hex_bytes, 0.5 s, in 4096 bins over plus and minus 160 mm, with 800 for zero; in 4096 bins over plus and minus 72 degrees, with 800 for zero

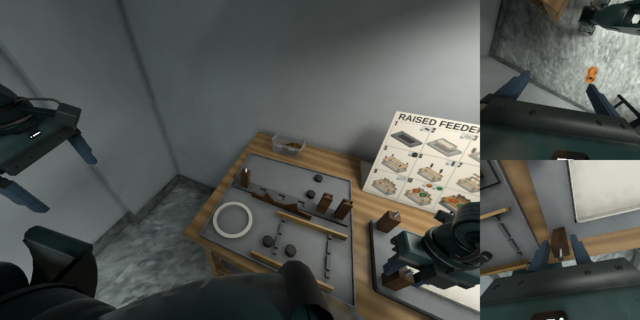R 367 459 122, 0 100 -2, 90 -1 -44, 41. L -336 257 228, 0 100 1, -10 1 -100, 110. Base. Head 16 42. Camera 539, 0 67 74, 100 0 0

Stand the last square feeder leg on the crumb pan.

83072F46881781379C968800800800800800800000800800800800800
